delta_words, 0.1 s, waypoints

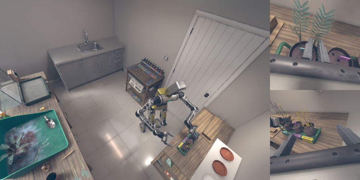R 567 1288 448, 91 26 -33, -35 0 -94, 110. L 960 1387 554, 58 44 -69, -77 0 -64, 13. Base. Camera 1475, 8 73 68, 99 -11 0

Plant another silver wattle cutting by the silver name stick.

R up 1 away 1 tipaway 0 L left 30 up 20 away 30 ccw 1 B500500500
